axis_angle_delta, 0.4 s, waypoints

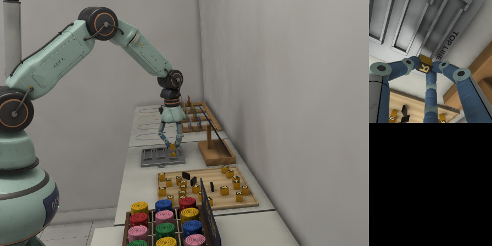R 459 311 867, 1 1 -100, 100 -3 0, 14, tips 0 -27 146, 7 6 148, -7 6 148. Base. Camera 404 -1138 1326, 6 96 -25, 99 -8 -6

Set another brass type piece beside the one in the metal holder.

position: 0.0 -0.2 -3.0; rotation: 0.08 -0.89 0.46 2.3; gripper: 0.0; thumb: 0.0 1.4 -0.5; index: -0.3 -0.9 -0.3; middle: 0.3 -1.0 -0.3
base: 0.0 0.0 0.0
